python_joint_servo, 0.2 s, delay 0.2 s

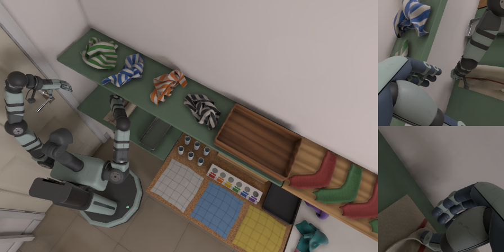R joints 127 -1 37 72 41 2 -5, 689 -74 27, 26 -2 -96, 96 -11 26, 22, tips 13 22 104, 17 57 105, 3 56 105, -10 56 102. L joints 170 13 38 43 -45 -104 22, 347 104 462, 6 5 -100, -66 76 0, 81, tips 13 10 103, 18 -89 104, 3 -90 105, -11 -90 102. Torso joints 437. Base. Camera -144 -602 1431, 42 3 -91, 19 -98 6
right.servo_j([2.222, -0.012, 0.652, 1.262, 0.709, 0.027, -0.089])
right.gripper.move(0.022)
right.move_thumb(0.013, 0.022, 0.104)
right.move_index(0.017, 0.057, 0.105)
right.move_middle(0.003, 0.056, 0.105)
right.move_ring(-0.010, 0.056, 0.102)
left.servo_j([2.973, 0.235, 0.670, 0.751, -0.791, -1.808, 0.390])
left.gripper.move(0.081)
left.move_thumb(0.013, 0.010, 0.103)
left.move_index(0.018, -0.089, 0.104)
left.move_middle(0.003, -0.090, 0.105)
left.move_ring(-0.011, -0.090, 0.102)
torso.move(0.437)
base.move(0.000, 0.000, 0.000)

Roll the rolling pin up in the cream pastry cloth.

right.servo_j([2.355, 0.103, 0.688, 1.432, 0.636, 0.050, -0.191])
right.move_middle(0.003, 0.057, 0.105)
right.move_ring(-0.011, 0.056, 0.102)
left.servo_j([2.971, 0.233, 0.671, 0.747, -0.789, -1.810, 0.388])
